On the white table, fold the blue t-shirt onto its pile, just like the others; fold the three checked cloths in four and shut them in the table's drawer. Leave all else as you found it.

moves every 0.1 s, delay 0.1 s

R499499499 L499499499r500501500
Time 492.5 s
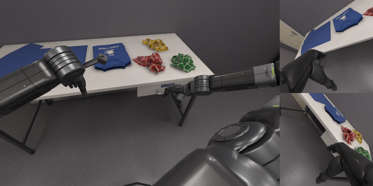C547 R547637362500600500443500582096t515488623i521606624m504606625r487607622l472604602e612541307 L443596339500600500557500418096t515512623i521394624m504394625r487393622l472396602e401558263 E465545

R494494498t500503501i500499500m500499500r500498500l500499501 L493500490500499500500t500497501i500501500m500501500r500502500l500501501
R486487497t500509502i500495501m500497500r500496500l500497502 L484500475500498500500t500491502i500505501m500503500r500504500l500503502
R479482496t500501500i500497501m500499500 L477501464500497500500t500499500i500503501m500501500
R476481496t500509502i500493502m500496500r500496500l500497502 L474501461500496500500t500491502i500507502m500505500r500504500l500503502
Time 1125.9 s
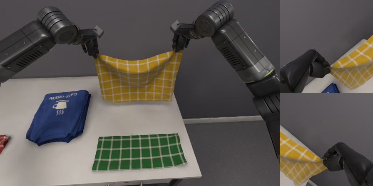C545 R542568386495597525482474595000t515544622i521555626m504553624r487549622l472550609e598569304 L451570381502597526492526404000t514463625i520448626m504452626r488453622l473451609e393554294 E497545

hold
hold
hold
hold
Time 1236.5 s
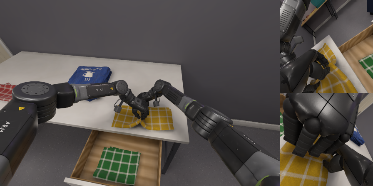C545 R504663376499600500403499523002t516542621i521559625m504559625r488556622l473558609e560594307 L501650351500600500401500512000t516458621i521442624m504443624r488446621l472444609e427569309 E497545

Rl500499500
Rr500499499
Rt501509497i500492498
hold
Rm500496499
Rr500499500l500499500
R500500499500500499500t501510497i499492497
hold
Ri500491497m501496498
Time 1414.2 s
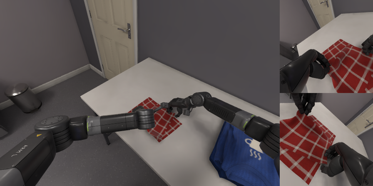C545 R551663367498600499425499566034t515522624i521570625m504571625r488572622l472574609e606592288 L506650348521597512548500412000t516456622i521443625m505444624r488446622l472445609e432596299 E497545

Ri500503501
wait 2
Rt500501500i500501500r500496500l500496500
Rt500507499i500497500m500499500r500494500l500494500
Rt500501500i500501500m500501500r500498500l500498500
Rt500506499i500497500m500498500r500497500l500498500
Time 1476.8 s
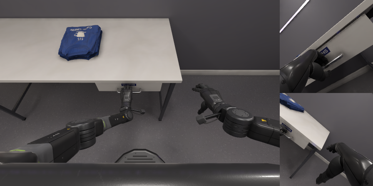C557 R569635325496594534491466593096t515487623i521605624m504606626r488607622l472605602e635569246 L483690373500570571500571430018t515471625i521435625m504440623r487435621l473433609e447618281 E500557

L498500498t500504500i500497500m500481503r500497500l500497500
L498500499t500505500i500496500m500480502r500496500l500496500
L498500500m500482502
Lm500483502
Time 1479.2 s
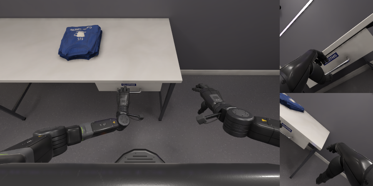C557 R569635325496594534491466593096t515487623i521605624m504606626r488607622l472605602e635569245 L480676358500573569500569427045t515483624i521423625m504423625r487423622l473421609e420618274 E500557

L487479482496500500500t500507500i500494500m500494500r500493500l500494500e472491494
L487479481496500500500t500502500i500498500m500498500r500498500l500498500e474490494
L487479482497500500500t500507500i500493500m500493500r500493500l500494500e475489493
L485479482496500500500t500502500i500498500m500498500r500498500l500499500
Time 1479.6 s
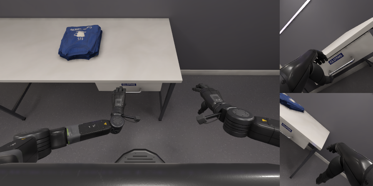C557 R569635325496594534491466593096t515487623i521605624m504606626r488607622l472605602e635568245 L475668350500577564500564423056t515488624i521418625m504418625r487417622l473415609e408615271 E500557

L483478483495501500500t500507500i500494500m500494500r500494500l500495499
L480477484494502500500t500502500i500498500m500498500r500498500l500498500
L478477484493502500500t500507500i500493500m500493500r500493500l499494498
L477476485492502500500t500502500i500498500m500498500r500498500l500498499
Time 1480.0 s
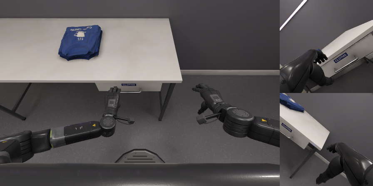C557 R569635325496594534491466593096t515487623i521605624m504606626r488607622l472605602e635569245 L468659343501581559499559419066t515494624i521412626m504412625r487412622l473410609e397610267 E500557

L477476485492503500500t500507500i500493500m500493500r500493499l500494498
L476476485493503501500t500503500i500498500m500497500r500497499l500498499e470470494
L476477485493503501500t500508500i500493500m500493500r500493500l500495498e471468494
L476476485492502500500t500503500i500497500m500497500r500497500l500498499
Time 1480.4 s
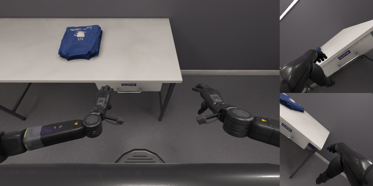C557 R569635325496594534491466593096t515487623i521605624m504606626r488607622l472605602e635569246 L459650336502587550495550414079t515500624i521406626m504406625r487406621l473405607e385599264 E500557

L476476485492502500500t500507500i499493500m500493500r500493500l500494497
L477476485492502500500t500503500i499497500m500496500r500497500l500497499
L477476485493503501500t501507499i500494499m500492500r500492500l499494497
L478478486493503501500t501505499i500496499
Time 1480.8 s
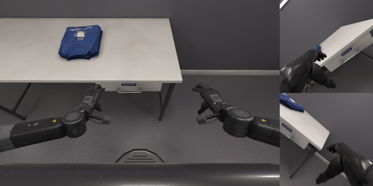C557 R569635325496594534491466593096t515487623i521605624m504606626r488607622l472605602e635569246 L450641329503591540492540409093t515507624i521398626m504400625r487399622l472399604e375586260 E500557

L486486491
hold
hold
hold
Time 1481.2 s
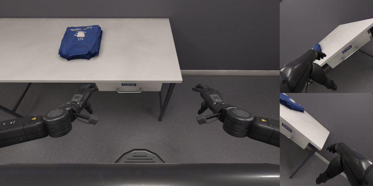C557 R569635325497594534491465593096t515487623i521605624m504606626r488607622l472605602e635569246 L444634325504594535490535407096t515512623i521395624m504394625r487393622l472396602e369576256 E500557

hold
hold
hold
hold
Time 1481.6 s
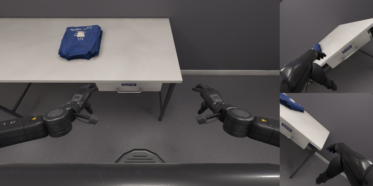C557 R569635325497594534491466593096t515487623i521605624m504606626r488607622l472605602e635569246 L444635325503594535490535407096t515512623i521395624m504394625r487393622l472396602e369576256 E500557

hold
hold
hold
hold
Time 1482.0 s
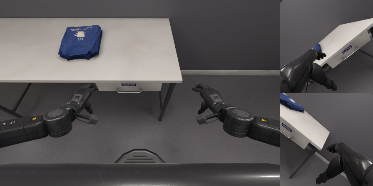C557 R569635325497594534491466593096t515487623i521605624m504606626r488607622l472605602e635569246 L444635325503594535490535407096t515512623i521395624m504394625r487393622l472396602e369576256 E500557

hold
hold
hold
hold
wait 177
done
